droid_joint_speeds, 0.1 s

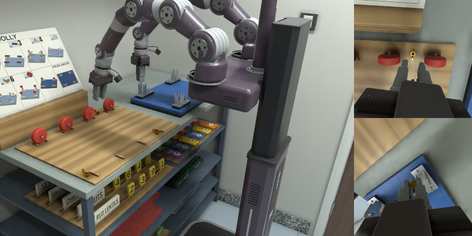R joints -9 50 23 65 0 42 -56, 549 -109 141, 1 0 -100, 91 -42 1, 15. L joints -7 59 19 62 0 26 0, 609 123 103, 24 -3 -97, -13 -99 -1, 24. Torso joints 860. Base. Camera -364 1126 634, 45 -79 -42, -86 -51 5

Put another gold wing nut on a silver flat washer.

[0.00, -0.01, 0.01, 0.01, 0.00, -0.01, 0.00, 0.91, 0.00, 0.54, -0.32, -0.56, -0.01, 0.63, 0.10, 0.75, 0.000, 0.000, 0.000, 0.00]
